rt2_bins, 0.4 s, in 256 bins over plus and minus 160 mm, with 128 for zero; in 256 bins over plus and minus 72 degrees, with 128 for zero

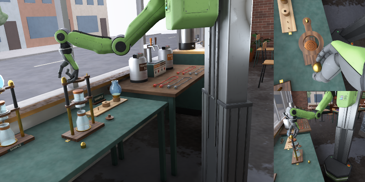R 629 -272 348, 59 -2 -81, -80 -15 -58, 35, tips 15 22 124, 24 71 124, 6 73 125, -10 40 64. Base. Camera 350 953 595, -7 -96 -28, -99 10 -7

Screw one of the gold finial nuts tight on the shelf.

0 130 127 130 129 135 182 159 128 128 128 128 128 129 128 128 128 128 128 129 128 128 128
